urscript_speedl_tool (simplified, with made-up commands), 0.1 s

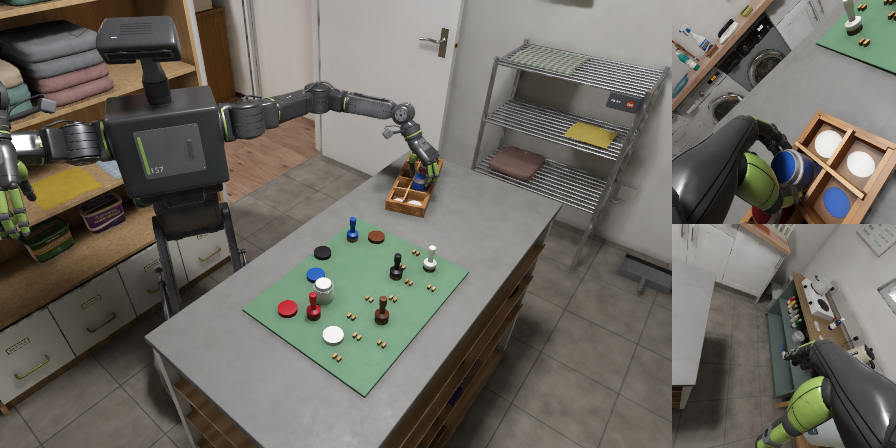R -594 527 703, 0 100 0, 34 0 -94, 96, tips 15 -12 123, 21 106 124, 4 106 125, -13 107 122, -28 104 102. L 282 828 1291, 1 100 1, -71 0 70, 43, tips 15 -16 124, 24 -74 125, 5 -74 125, -10 -43 56, -22 -42 51. Base. Camera 908, 0 62 78, 100 0 0

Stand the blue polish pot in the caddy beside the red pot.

right: speedl(in_tool([0.000, 0.000, 0.000, 0.00, 0.00, 0.00]), a=5)
right: rq_move(0)
right: set_thumb([0.000, 0.000, 0.000])
right: set_index([0.000, 0.000, 0.000])
right: set_middle([0.000, 0.000, 0.000])
right: set_ring([0.000, 0.000, 0.000])
right: set_little([0.000, 0.000, 0.000])
left: speedl(in_tool([0.001, 0.001, 0.041, 0.00, 0.00, 0.00]), a=5)
left: rq_move(181)
left: set_thumb([0.000, 0.000, 0.000])
left: set_index([0.000, 0.000, 0.000])
left: set_middle([0.000, 0.000, 0.000])
left: set_ring([0.000, 0.000, 0.000])
left: set_little([0.000, 0.000, 0.000])
set_base([0.000, 0.000, 0.00])
